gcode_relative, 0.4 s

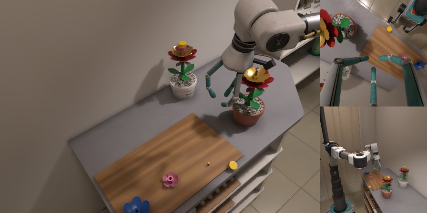R 472 -306 1034, 19 4 -98, 5 100 5, 34, tips 0 -23 200, 20 12 199, -20 11 199. Base. Camera 153 191 1593, 55 -43 -71, -68 -73 -8

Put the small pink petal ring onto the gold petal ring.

G91 G1 X3.0 Y82.1 Z-44.3 A1.7 B0.6 C0.0 S33.7
